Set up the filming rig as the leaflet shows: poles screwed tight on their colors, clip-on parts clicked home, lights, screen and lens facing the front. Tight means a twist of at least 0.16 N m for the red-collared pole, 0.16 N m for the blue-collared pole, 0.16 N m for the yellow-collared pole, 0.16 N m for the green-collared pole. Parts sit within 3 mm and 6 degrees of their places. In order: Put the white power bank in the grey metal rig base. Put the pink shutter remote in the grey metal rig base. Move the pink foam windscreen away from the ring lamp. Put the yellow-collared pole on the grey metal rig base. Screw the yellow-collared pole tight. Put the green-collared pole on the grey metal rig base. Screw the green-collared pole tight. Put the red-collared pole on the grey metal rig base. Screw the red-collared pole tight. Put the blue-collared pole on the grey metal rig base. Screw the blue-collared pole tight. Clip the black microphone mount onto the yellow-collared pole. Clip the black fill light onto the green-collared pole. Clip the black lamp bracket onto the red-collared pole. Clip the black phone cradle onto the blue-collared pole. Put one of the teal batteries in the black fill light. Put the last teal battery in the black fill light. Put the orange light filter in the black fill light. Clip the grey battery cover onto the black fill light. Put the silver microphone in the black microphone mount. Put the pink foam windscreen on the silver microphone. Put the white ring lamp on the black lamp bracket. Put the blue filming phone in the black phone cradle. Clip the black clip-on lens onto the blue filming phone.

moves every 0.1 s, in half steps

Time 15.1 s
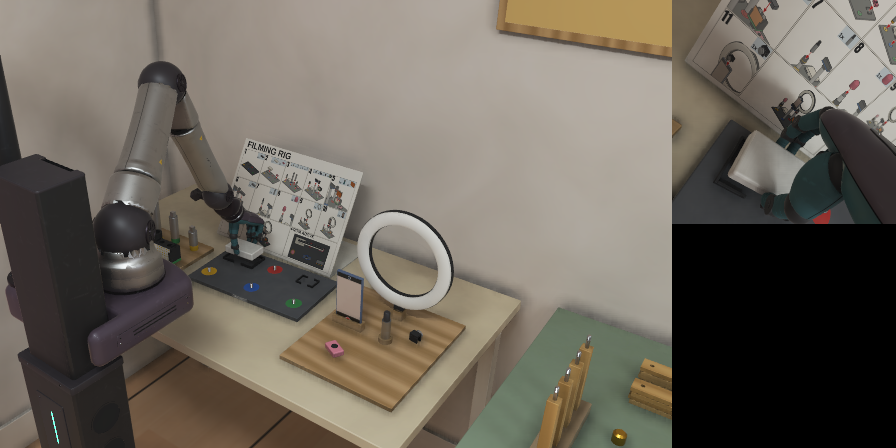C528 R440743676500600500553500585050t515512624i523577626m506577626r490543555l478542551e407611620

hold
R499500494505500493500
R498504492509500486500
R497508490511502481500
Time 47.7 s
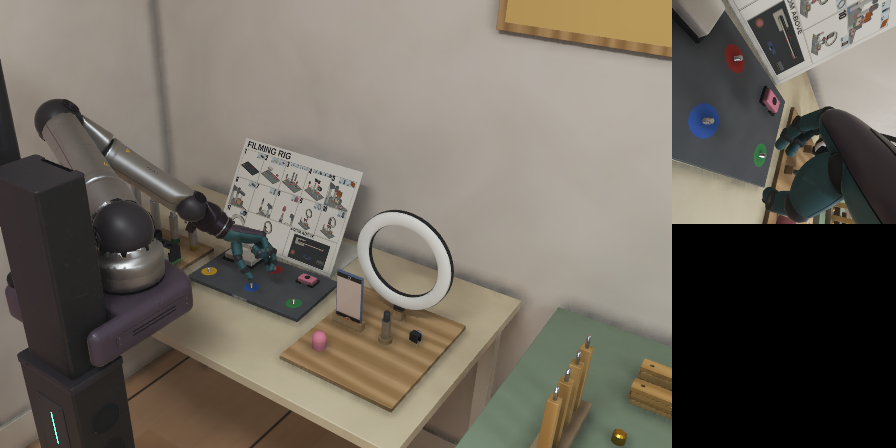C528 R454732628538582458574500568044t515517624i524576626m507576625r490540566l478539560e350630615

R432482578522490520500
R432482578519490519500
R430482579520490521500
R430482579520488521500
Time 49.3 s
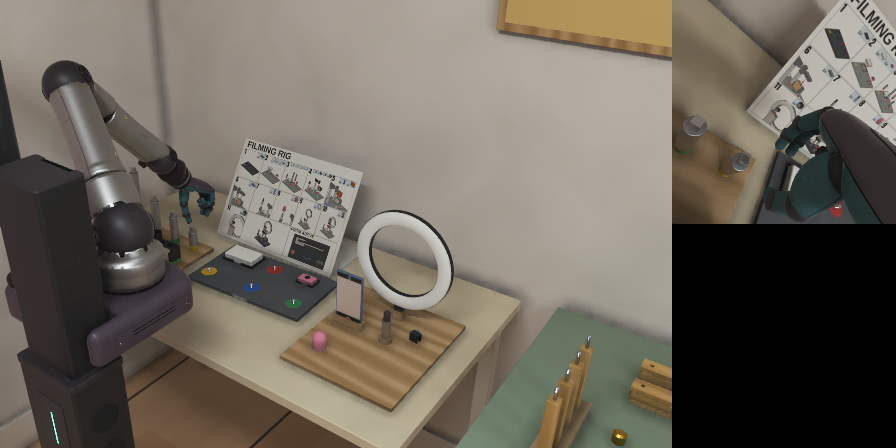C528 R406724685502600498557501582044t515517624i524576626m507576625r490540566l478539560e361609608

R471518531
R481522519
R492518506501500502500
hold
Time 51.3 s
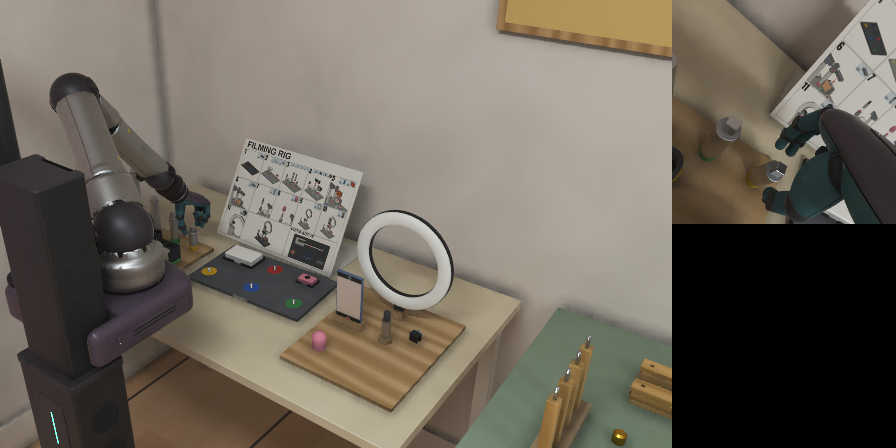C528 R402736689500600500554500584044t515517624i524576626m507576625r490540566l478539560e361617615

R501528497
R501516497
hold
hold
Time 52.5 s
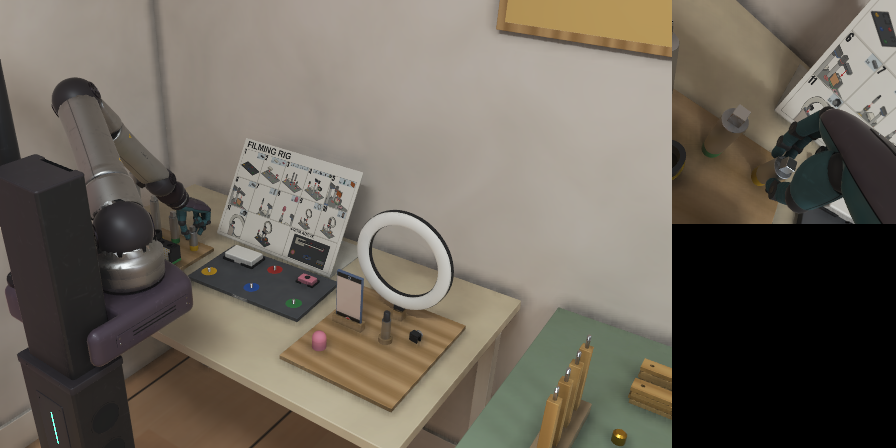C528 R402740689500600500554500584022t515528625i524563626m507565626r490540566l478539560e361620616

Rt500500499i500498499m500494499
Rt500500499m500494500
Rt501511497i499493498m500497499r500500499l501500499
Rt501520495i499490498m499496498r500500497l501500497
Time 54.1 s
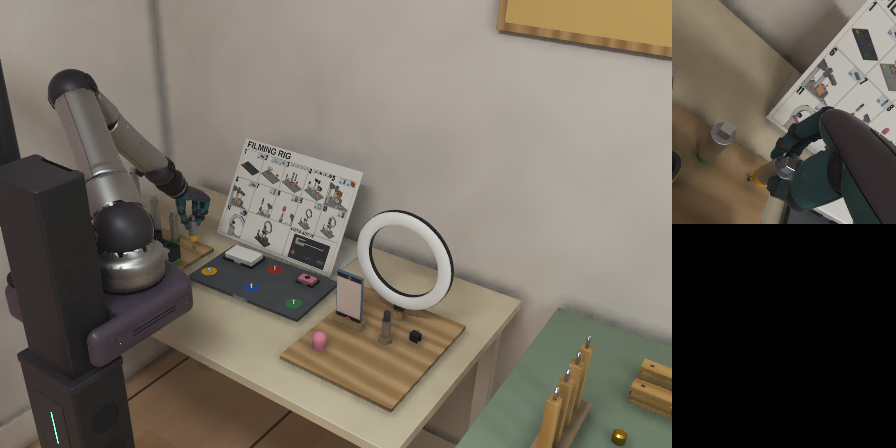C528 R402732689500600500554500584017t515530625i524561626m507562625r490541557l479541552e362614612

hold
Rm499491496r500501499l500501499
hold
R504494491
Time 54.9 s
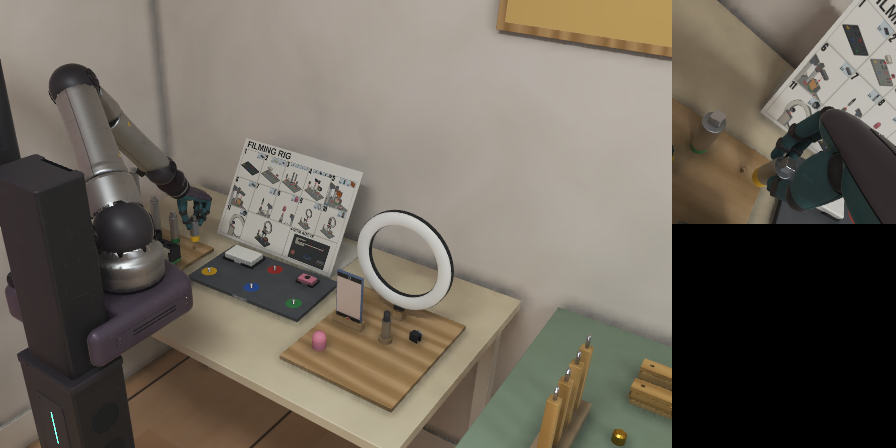C528 R405730684500600501554500584017t515530625i524561626m506562625r490542556l478542551e364610610

R548490410502502504500
R548496406
R546500411
R538510422501500502500
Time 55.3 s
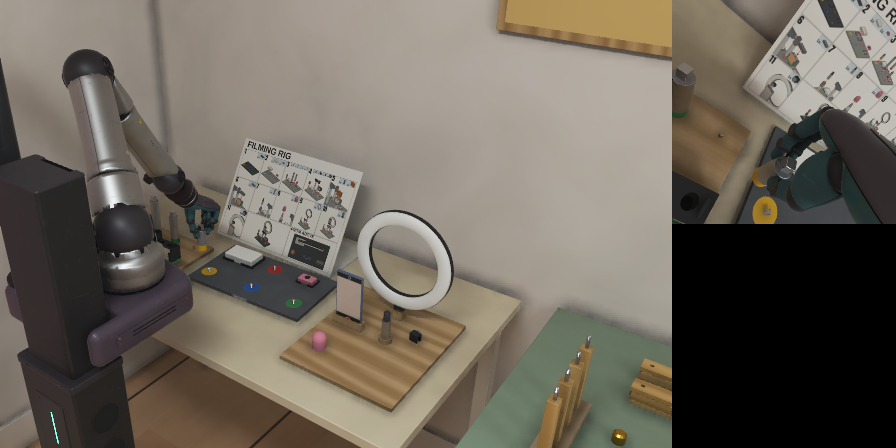C528 R413729669499600501555500583017t515530625i524561626m506562625r490542556l478542551e374602607

R532516436
R524522451
R517526467
R508524480500502500500
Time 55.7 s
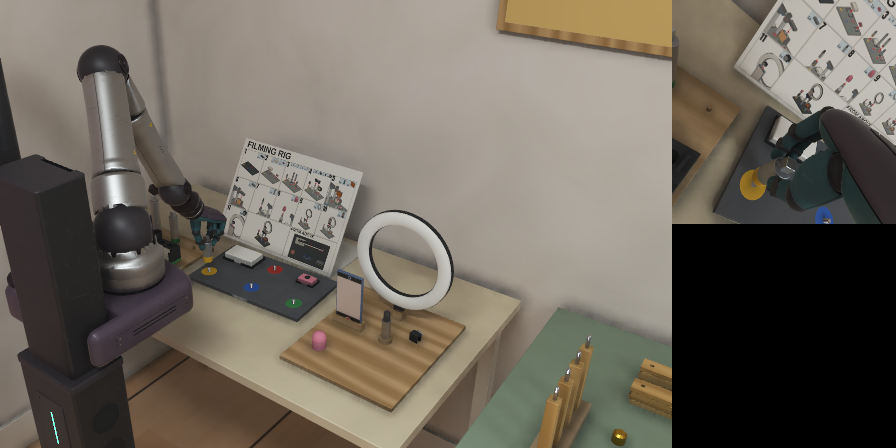C528 R417733660498600502555500583017t515530625i524561626m506562625r490542556l478542551e381601609

hold
hold
hold
hold
R504502498e496506506
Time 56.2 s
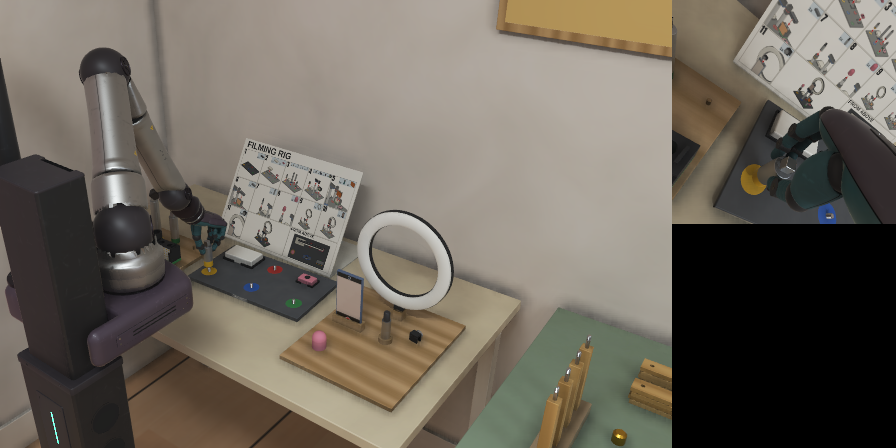C528 R417735659498600502556500583017t515530625i524561626m506562625r490542556l478542551e381602610

R504506498502498499500e498510510
R502510499e498510510
R501508497e500510509
R501508497e499508507
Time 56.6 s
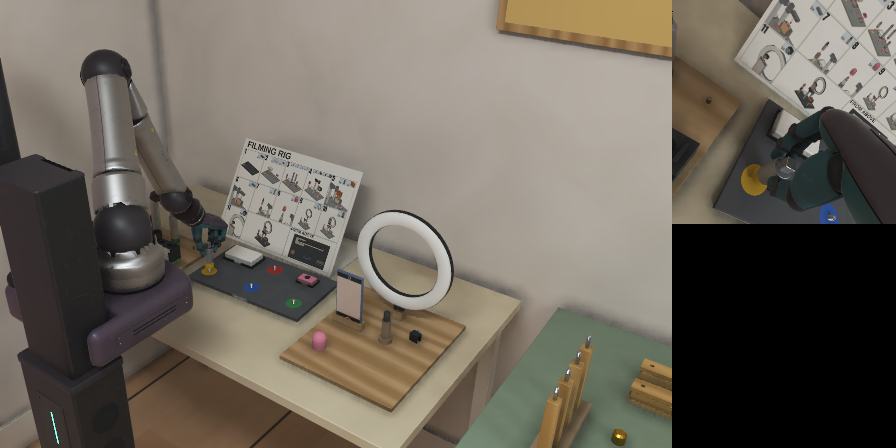C528 R418736659498600502555499583017t515530625i524561626m506562625r490542556l478542551e381603612

R501506497e499506507
R501508497e499508507
R501508497e499508507
Re499508507
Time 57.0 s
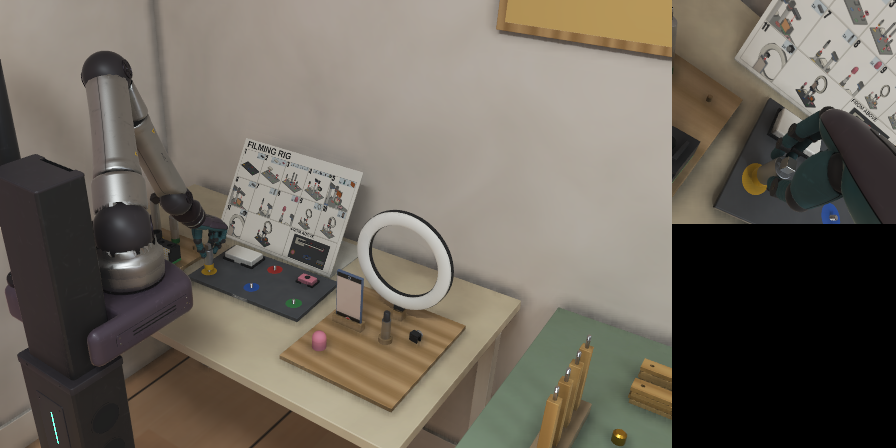C528 R418738659498600502555499583017t515530625i524561626m506562625r490542556l478542551e381605613

hold
hold
hold
R501504497
R501506497t502523492r500501500
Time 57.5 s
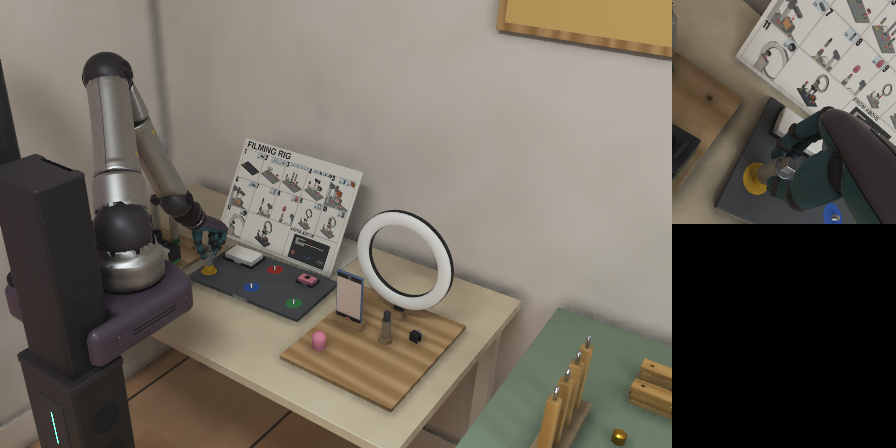C528 R418738659498600502555499583017t515530625i524561626m506562625r490542556l478542551e381605613

R499506498
R502504499500506500500
R503506496498534501500
R504506495497566499500
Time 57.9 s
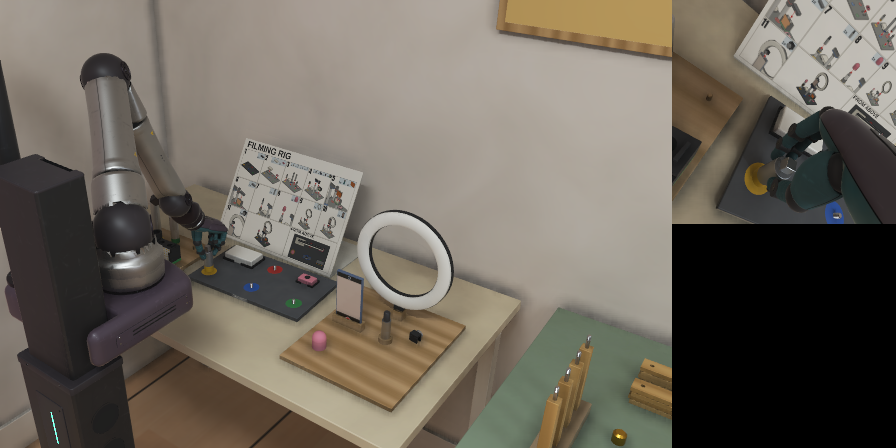C528 R418739659498600502560499580017t515529625i524560626m506561625r490543556l478542551e378606614

R505506493499590498500
R504506494500602500500e258664445
R501504497502606499500t501523493m500493498e286698439
R499502498502616499500
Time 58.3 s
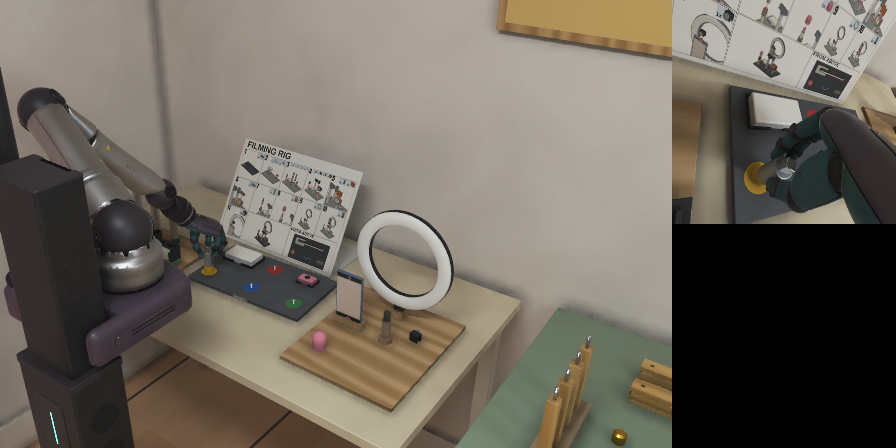C528 R418739659499600502593501536017t515529625i524560626m506561624r490543556l478542551e342627606

R499502498501628497500
R499504498499638498500
R501504497499642498500
R500504496499642498500e562566576
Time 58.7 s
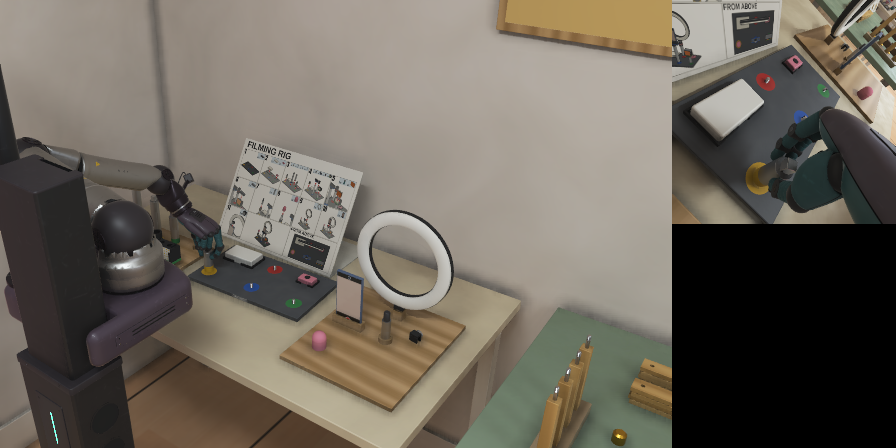C528 R418739659501600503592500460017t512529625i524560626m506562625r490543556l478542551e334653607

R500504496497642499500t505523493i498488496m500491496
R500504496498642501500
R499504498498642501500e615512587
R499502498498614501500
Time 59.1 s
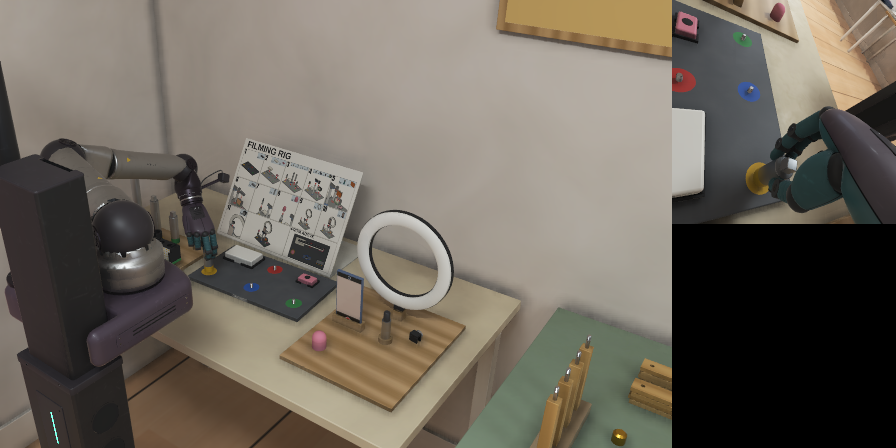C528 R418739659504600501532500405016t513529625i524560626m507562625r490543556l478542551e349657622

R499502498498568501500t506522493
R499502498499528503500t503510497i499494498m500496498
Rt500499500i500500499m500499500
Rt500497500i500502500m500502500
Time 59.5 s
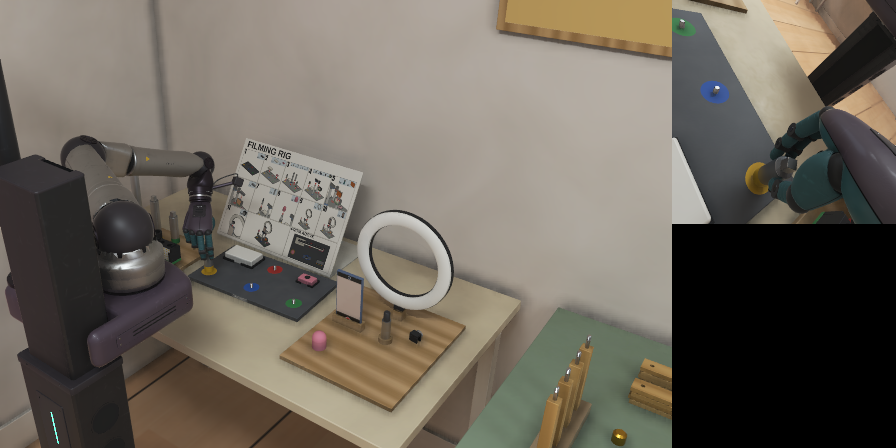C528 R418739659503600499503499400018t513529624i525560626m507563625r490543556l478542551e357657626

Rt500496500i500504500m500504500
Rt501495500i500508500m500506500r500499502l500499502
Rt502498500i499508500r500499504l500499503
Rt502500500i499504500m500501500r500497505l501498506
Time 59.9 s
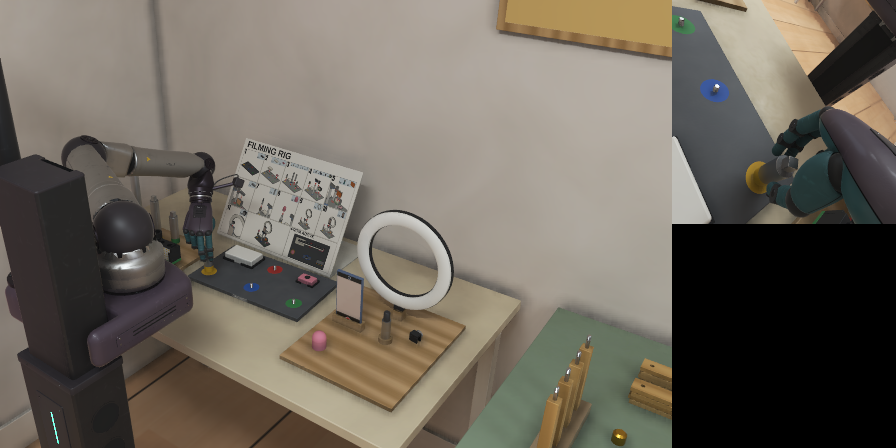C528 R418739659503600499503499400028t513524625i525566626m507568625r490542557l478541552e357657626

Rt501502500i499500500r500499506l500499504
R501496497501472502500
R503494496500426504500r500501503l500500502e443498464
R503492496501386506500r500500502
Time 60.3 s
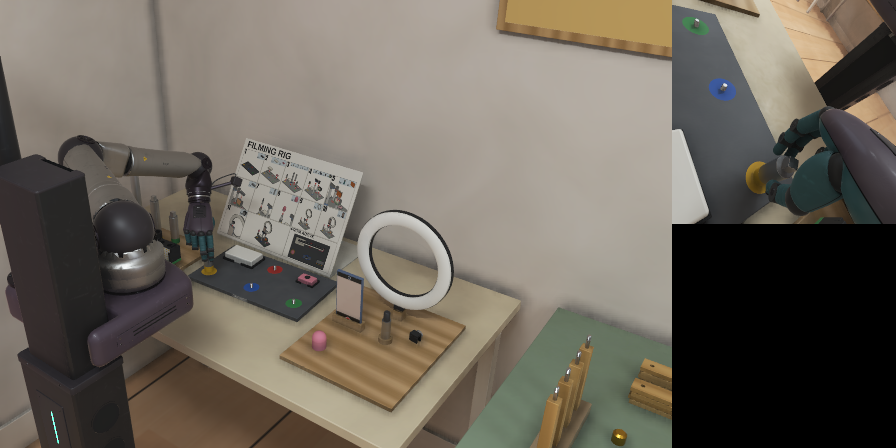C528 R418739659502600500518499402027t515526625i524568626m507568625r490541564l478540557e353657624

R501494497500366504500r500500502e401492425
R502496499500360500500l501500501
R502496499499358498500
R500496500501356497500l500500501e428456418
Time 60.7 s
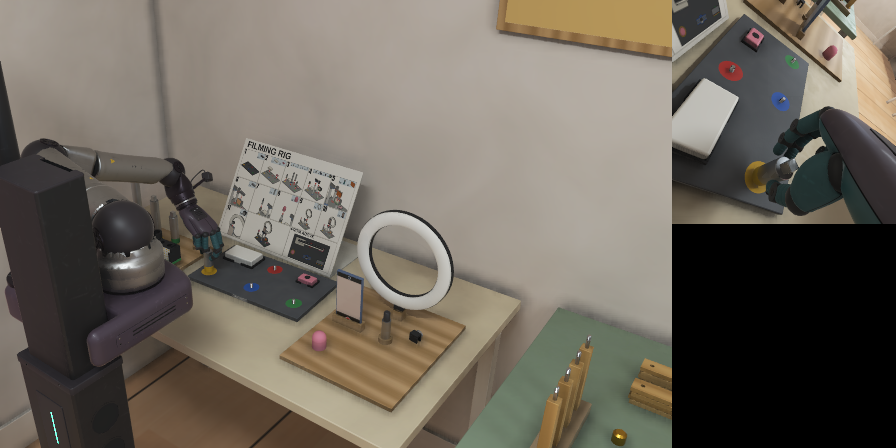C528 R418739659499600500584501445027t515526625i524568626m507568625r490541566l479540558e338654612

R499496498501356497500
R501496497501364497500l500499501
R502498495501374497500
R504500494501382497500t500506500i500494500m500495500
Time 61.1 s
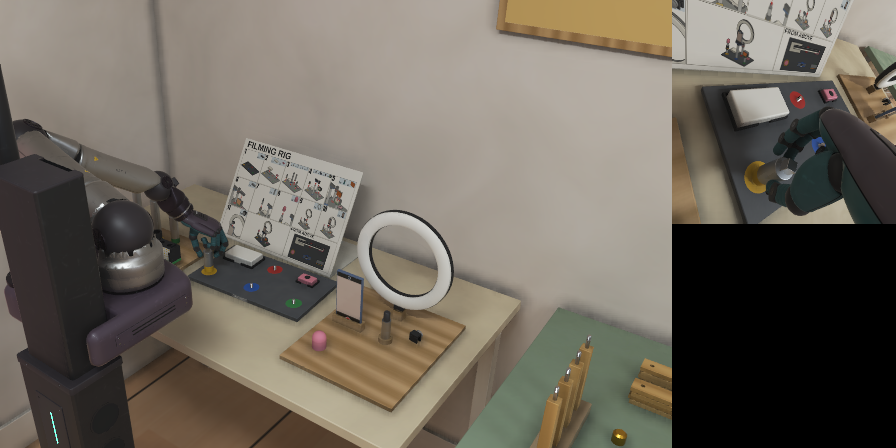C528 R418739659499600499597502523027t515526625i524568626m507568625r490541566l478539559e336636605

R504500494501392497500e702310551
R502494499504396498500t500501500i500494500m500495500e734342548
R496490505504408500500i500499499m500495500
R492490506505438502500t500503499i500498499m500498500
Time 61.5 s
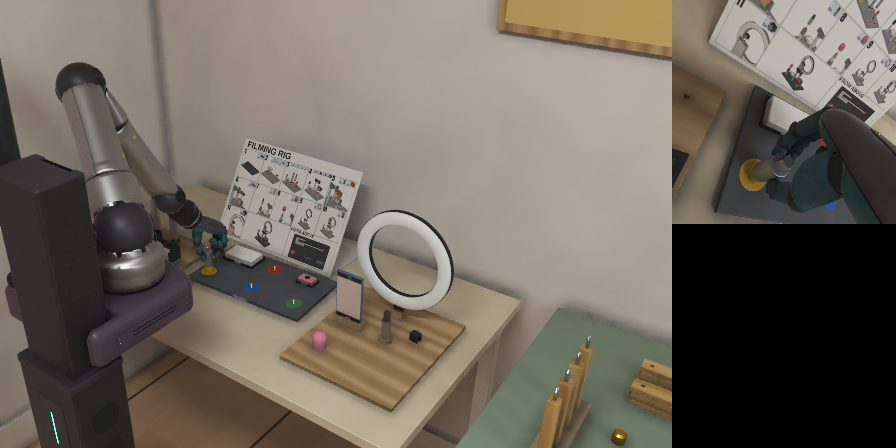C528 R419739658501600498566501575021t515527625i524563626m507562625r490541566l478539560e371609613

Rt501512497i499495498m499498498r500500499l501500499
Rt502519495i499491498m499496497r500500497l501500497
Rt504523493i499489497m499492496
Rr500500497l501500497
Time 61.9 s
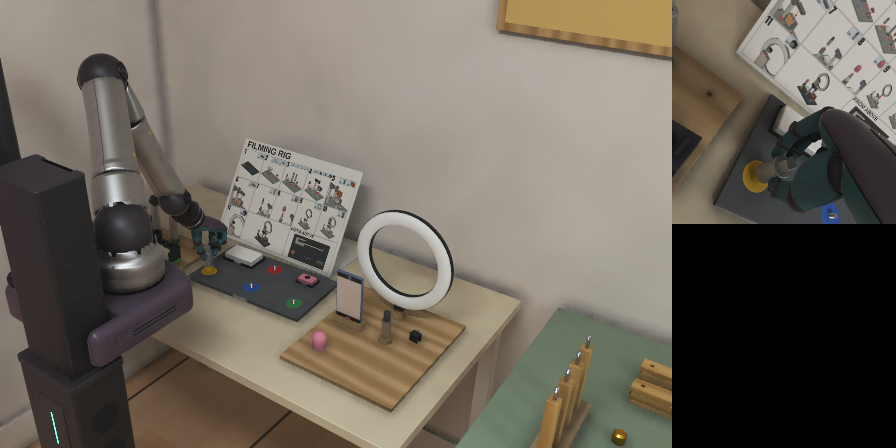C528 R418739659501600500555500583017t513530624i524562625m506561624r490541564l479539557e378606613

Rt504521493i498490497r500500497l501501497
R500496500501500502500
Rr500500497l500500498
Rl500500498
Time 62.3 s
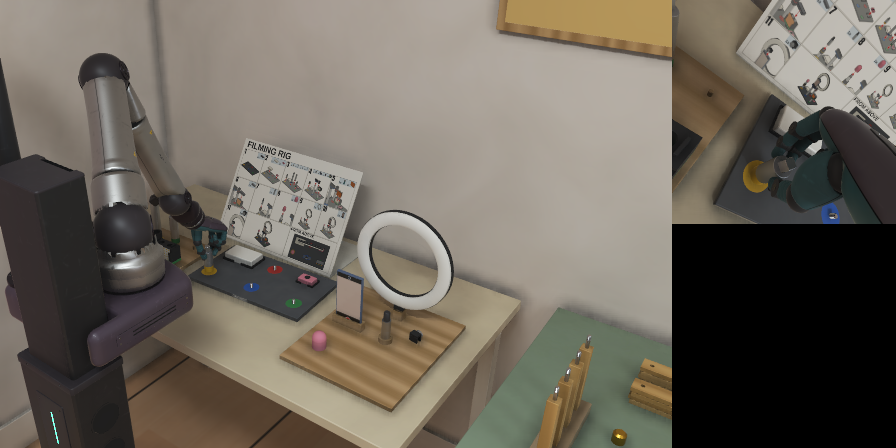C528 R418739659500600500555500584017t514530624i524562625m506561624r490540560l479540554e379606613

Ri498489497r500501497l500500498
R500498500500524500500
R502500499500556500500
R503500496500582500500r499501498l500501499
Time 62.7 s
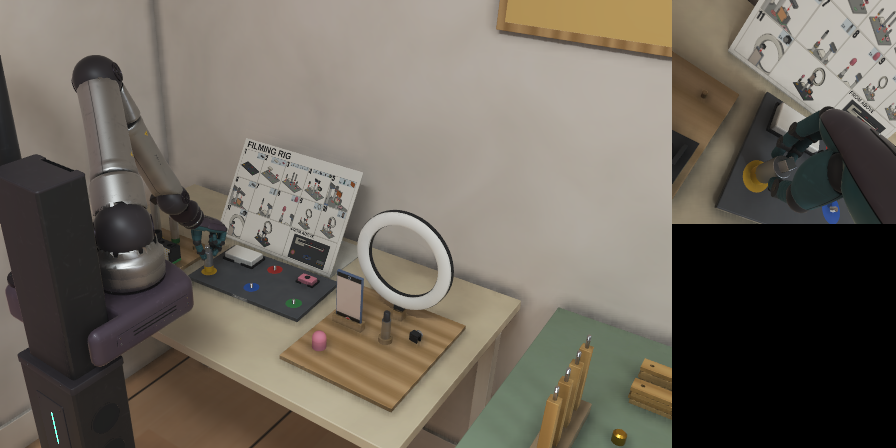C528 R418739659500600499565501576017t514530624i524562626m506560624r491541558l479540552e372608612

R502500499502598499500
R501498502502608499500
R497496504502616499500i498489496m500495498r500501499l500501499e330712450
R497496504502626499500
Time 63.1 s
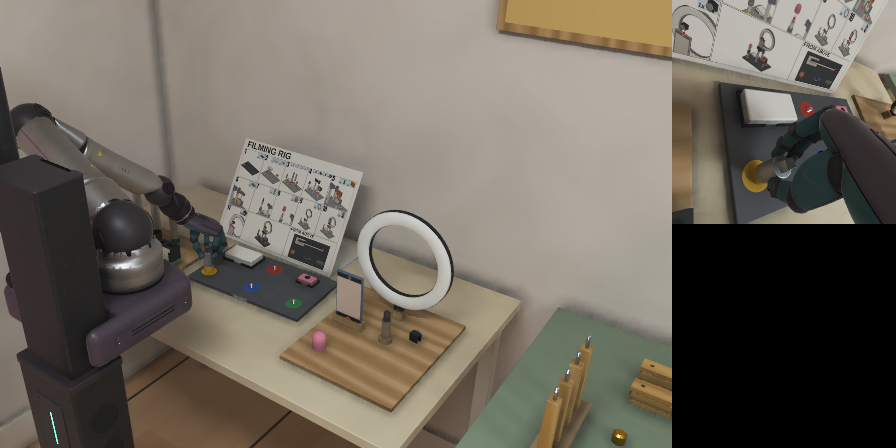C528 R418739658499600499597501526016t514529624i524562626m505560624r490542556l478541551e336635605

R499496503501634497500
R501496502501640497500
R503496501499644498500t507521493m500493497e558568574
R503496501499644498500
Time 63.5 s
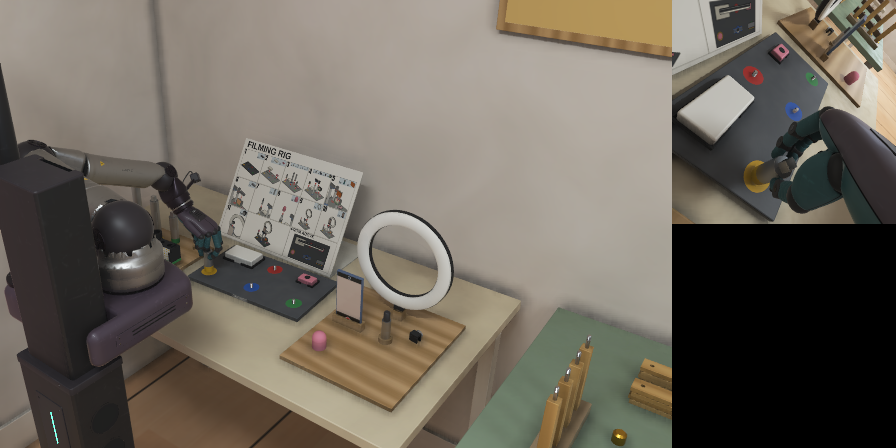C528 R417739659500600501585501448016t512530624i524562625m505561624r490543556l478541550e336655610

R504496500497644499500
R504496498498644501500
R504496498500626500500e601500569
R504494498500582500500
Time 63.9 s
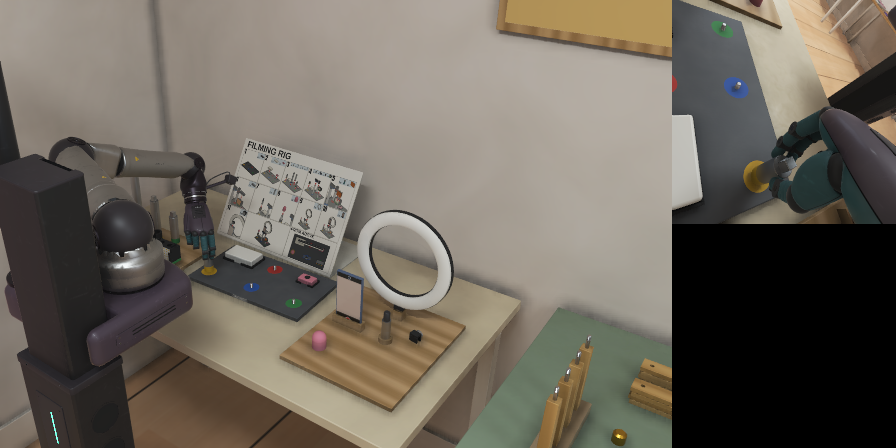C528 R417739659500600500520500402016t512530624i524562625m505561624r490543556l478541550e353657624

Rt505512497i499493498m500496499
Rt501502500i500499500m500499500
R504496498501504502500t500498500i500502500m500502500
Rt500497500i500504500m500504500
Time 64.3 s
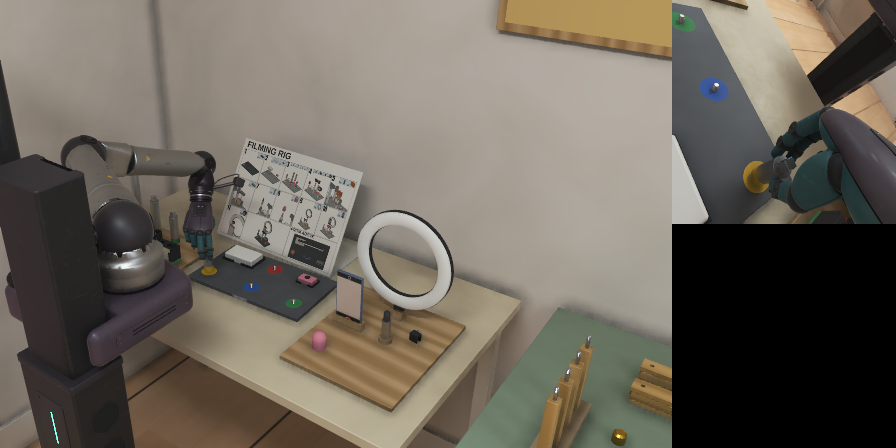C528 R417739659500600500503500400019t512528624i524563626m505562625r490543556l478541550e357657626

R504496498500502500500t500497500i500504500
Rm500502500
R501498497t501499500i500502500r500500501l500500501
Rt502499500m500502500r500500503l501498503
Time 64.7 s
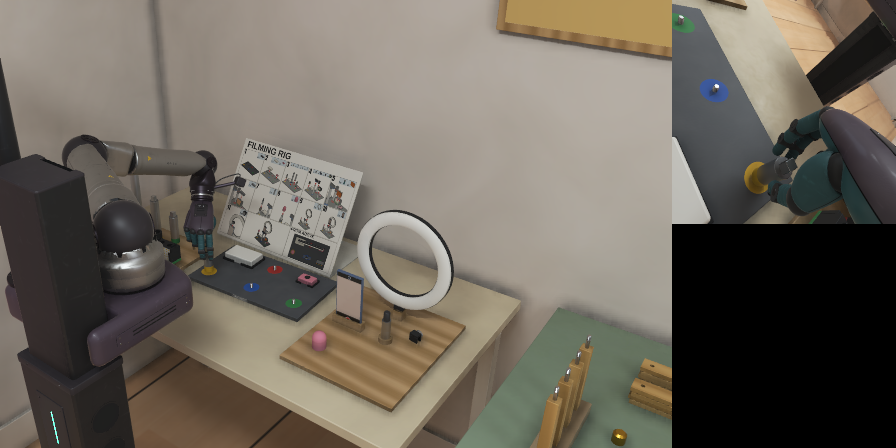C528 R418738659500600500502500400026t512526624i524568626m505565625r490543556l478541551e357657626

Rt502500500r500499504l500499504
Rt502500500m501502501r500498507l501497504
R501500497500482500500r500499504l500499505
R501500497500440500500m501501500r500501503e455506474
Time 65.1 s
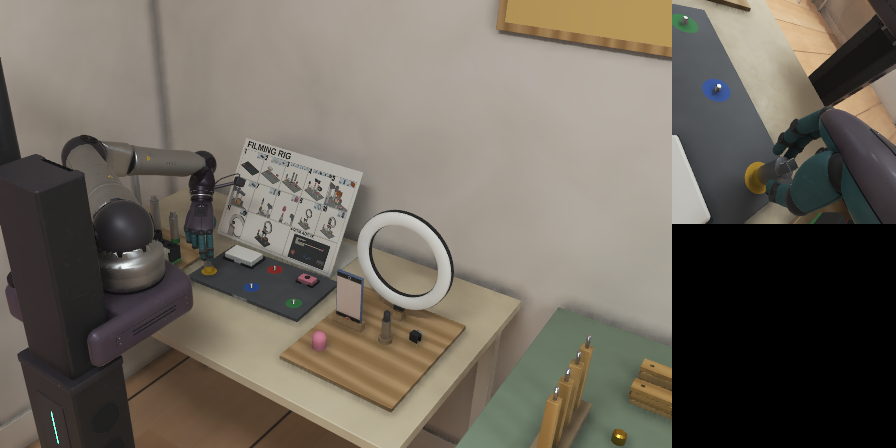C528 R418739659500600500508500400027t515526624i524568626m506568626r490541563l478539557e357657626

R499500498501398502500r500500502l500501503
R499498498500370500500r500499503l501500502e400500428
R499496498500360500500
R499496498501358497500e404482410
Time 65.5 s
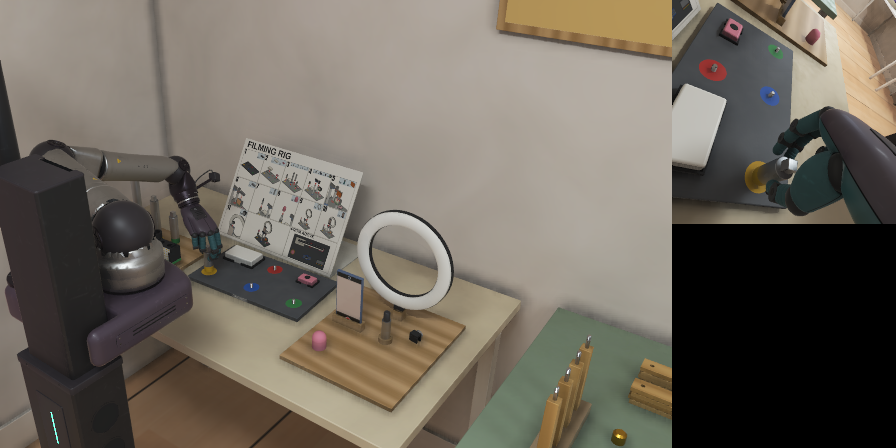C528 R418739659499600500573501432027t515526624i524568626m507568625r490540566l479539559e342657616

R500496500501358497500
R501496497501356497500e444442426
R501496497501362497500
R500498496501374497500
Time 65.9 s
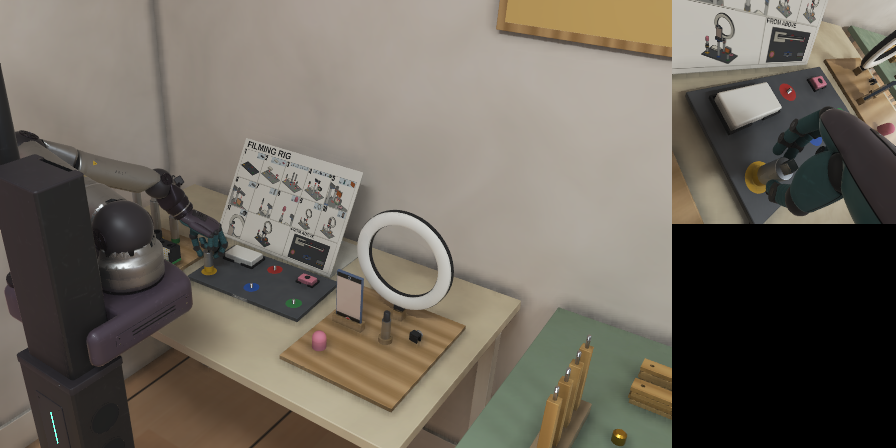C528 R418739659499600500600501509027t515526624i524568626m507568625r490540566l479539559e332646604

R502500495501386497500t500501500i500497500m500499500
R504500494501396497500t500505500i500494500m500490500
R503496496501402497500i500494500m500493500e726320555
R498492501504404498500t500501500i500493500e740360543
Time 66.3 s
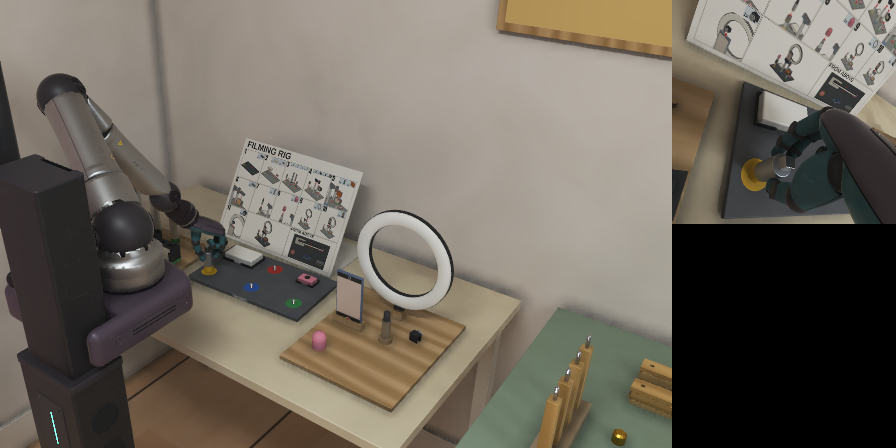C528 R419740658501600498576501565020t515528625i524564626m507561625r490540566l479539559e356616610

R494490505505422502500t500504499i499497499e692414523
R492490506506452504500t501512496i498493497m499496498r500500498l500501498e617456509
R494494501504494503500t502520494i498491496m499493497r500500497l500500497
R497496499501538502500t503521493i499490496m499492496r500500497
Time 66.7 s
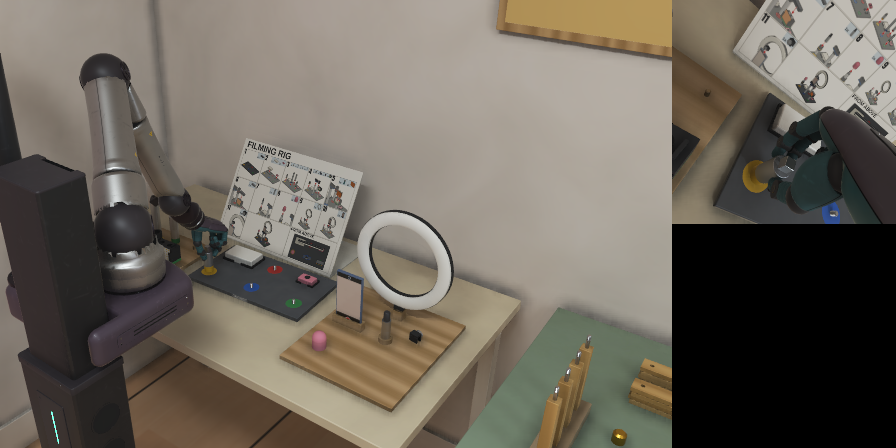C528 R418739659500600500559500581017t514529624i524562625m506560625r490540564l479539557e379606613

R501498497500570500500i499489497r500500497l501500497
R500496500500590500500m500493497r500500497e269628453
R499494503503602501500r500500497l501501498
R497492504502610499500r500500497l500500498
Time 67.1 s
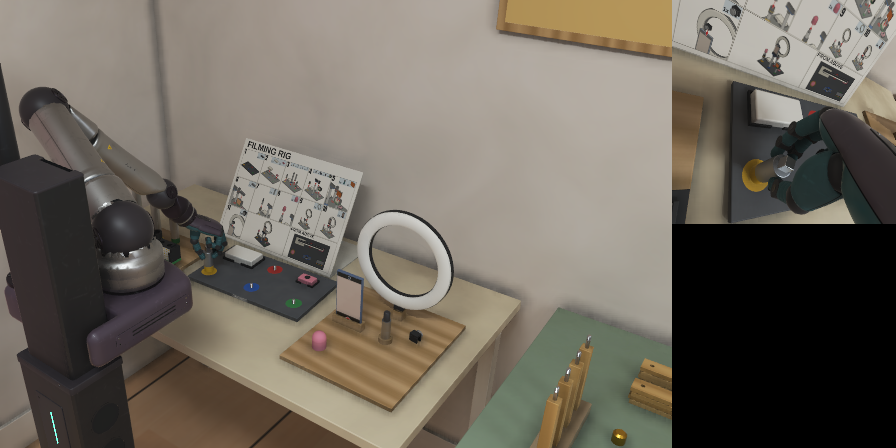C528 R418739658499600499592501540016t514530624i525562626m506559624r490540560l479540554e347623608

R498494505504620498500
R499494503501632497500t505520494r500501497l500500498
R499494503501640497500
R501494502499642498500
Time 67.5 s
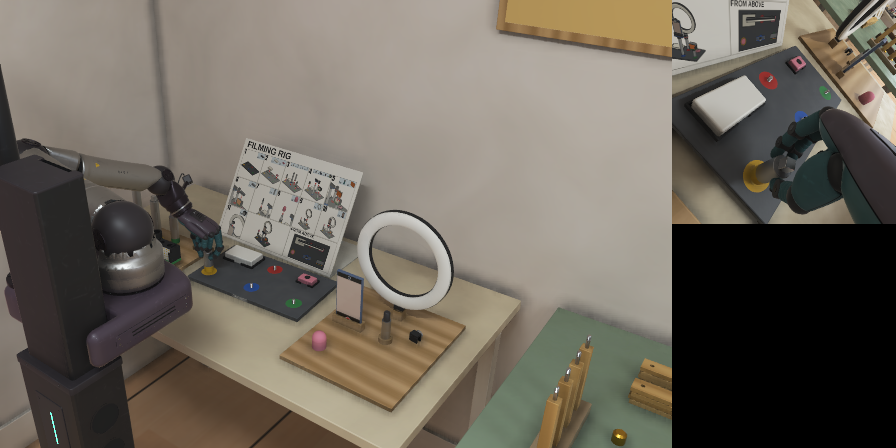C528 R417739658499600500593501464016t512530624i525562626m506560624r491541557l479540552e333652606

R504494503499642498500t507520494i497489496r499501499l500501499
R504494503500642500500
R505494502500644500500e608514588
R504494500500638500500t508519494m500492497r500502499l500501499
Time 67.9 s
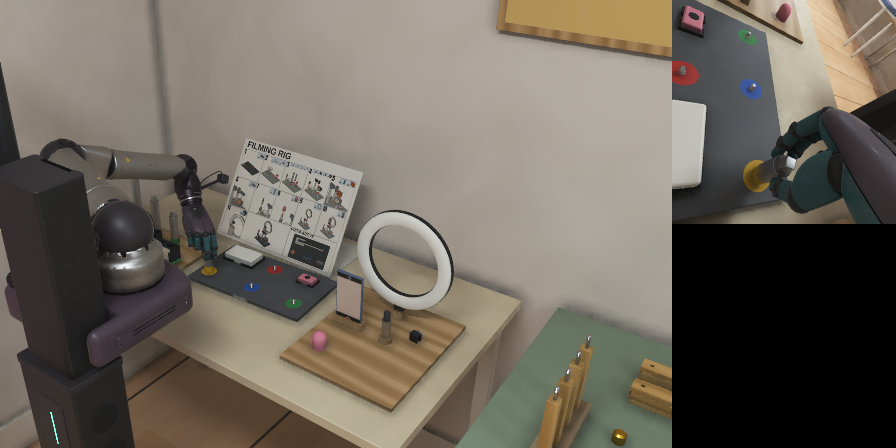C528 R417739658500600500536500407016t512530624i524562626m506560625r490542556l478541551e347657620

R506494499498600501500
R506494499498556501500t506515496i498490497m500494498
Rt502506499i499496499m500498499r500499500
Rt500499500i500501500m500501500l500499501
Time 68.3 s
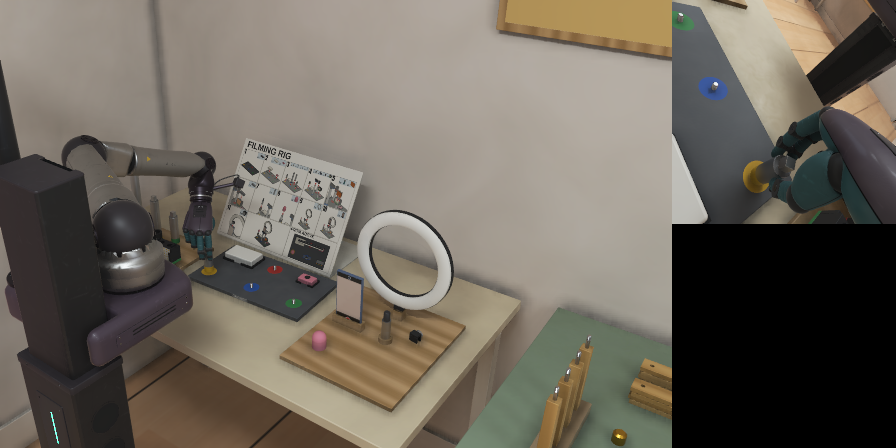C528 R417739659500600499503499400017t512529624i524563626m505560625r490543556l478541551e357657626

Rt500497500i500503500m500503500
Rt500496500i500505500m500505500
hold
hold
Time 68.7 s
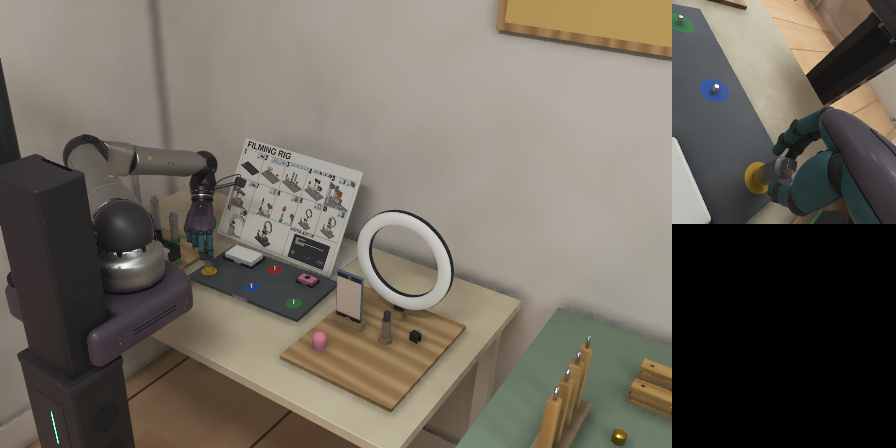C528 R418739659500600499502499400026t512526624i524568626m505565625r490542556l478540551e357657627

Rt501499500m500502500r500499502l501500502
R501498497502494499500t502500500r500499504
R501498497503458501500t502500500m501502500l501499505
R499498498501412502500t502500500r500499506l500499503e431506457
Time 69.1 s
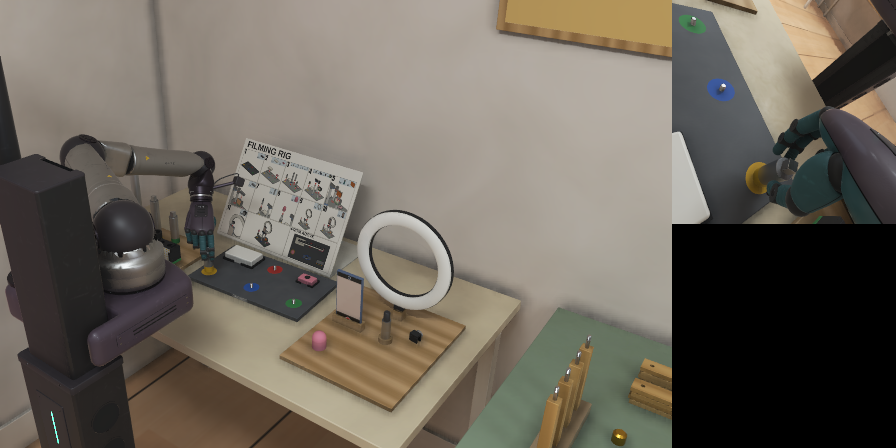C528 R418739659500600500515500401028t514525624i524568626m506567625r490541560l479540555e356657626

R499498498500378500500i500500499
R499498498499362498500r500500504l500500502
R499496498501358497500r500500502e401488412
R499496498499358498500r500500502
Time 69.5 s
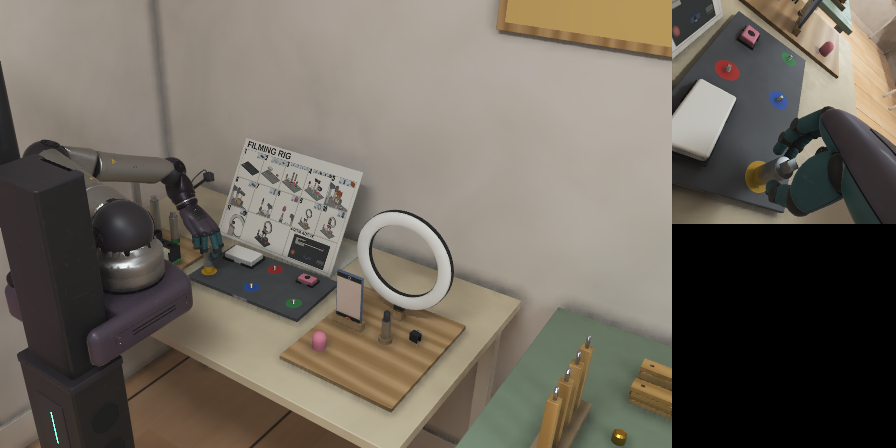C528 R418739659499600500581501442028t515525624i524568625m506568625r490540565l478539557e340656614

R501496497501358497500l501500502
R501496497501358497500
R501498497501366497500
R502498495501378497500
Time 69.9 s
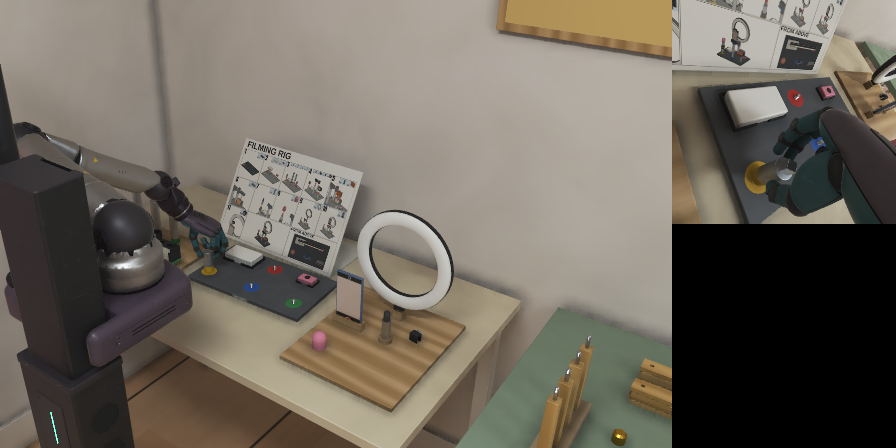C528 R418739659499600500599501511028t515525624i524568625m506568625r490540566l479539559e333642604

R502500495501390497500t500505500i500492500m500495500
R502498495501398497500i500490500e709318552
R500494500502402499500t500505500i500496500m500495500e736352547
R496492505504414500500t500499500i499501500m500495500
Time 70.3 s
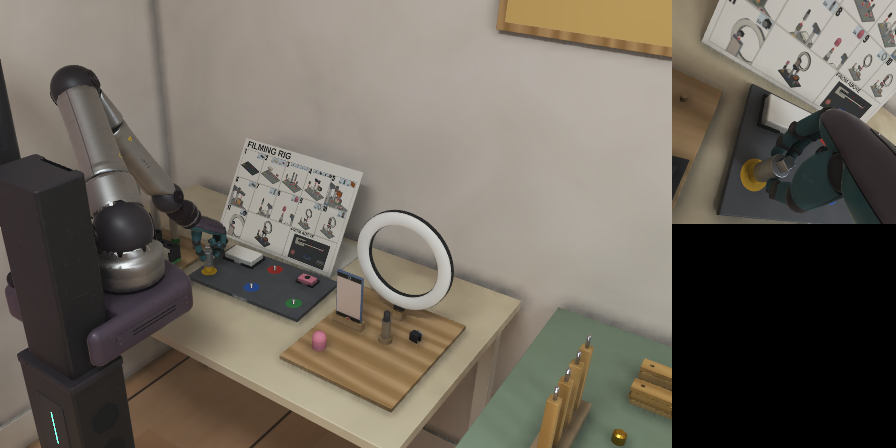C528 R419739658501600498569501572020t515528625i524564626m506562625r490540566l479539559e363612612

R493492504505442502500t500502499i499497499m500499500
Rt501510497i499493498m500498498r500500499l500500499
R496494500t502519495i499490497m499495497r500500497l500500497
Rt502521494i498489497m499492496
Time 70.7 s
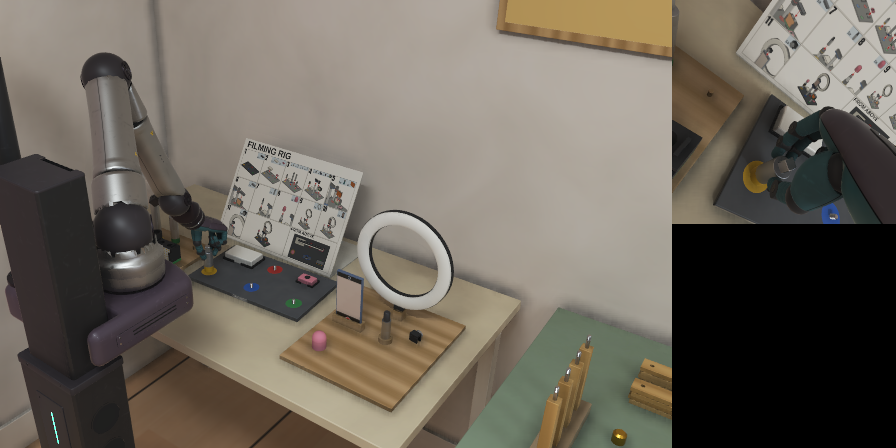C528 R418739659501600500555500584018t514529624i524562625m506561624r490540564l479539557e380605613

Rr500500497l501500497
R500496500i498489497m500492497r500500497l501501498
Rr500500497l501501498
R500496500500502500500t503520494r500500497l500500498
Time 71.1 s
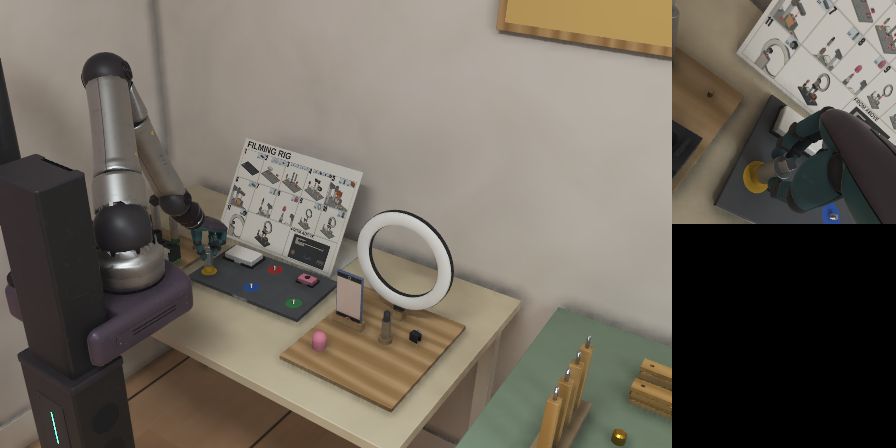C528 R418739659500600500555500583017t514529624i524562626m506561625r490540561l479540554e380605613

R502498499500526500500
R503500496500556500500r500501497l500500498
R503500496500582500500
R501500497500598500500e261652447
